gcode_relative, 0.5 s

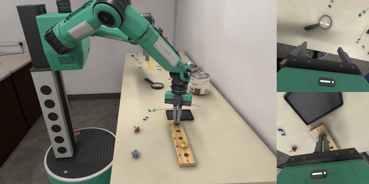R 574 -508 849, -8 -22 -97, 92 -40 1, 5. L 497 -58 1011, 0 0 -100, 0 -100 0, 110. Base. Camera 354 -1202 1344, 7 89 -45, 100 -9 -3

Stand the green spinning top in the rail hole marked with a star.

T1 G91 G1 X0.2 Y-0.3 Z0.7 A0.1 B0.3 C0.0 S21.2
T2 G91 G1 X0.3 Y-0.1 Z-0.1
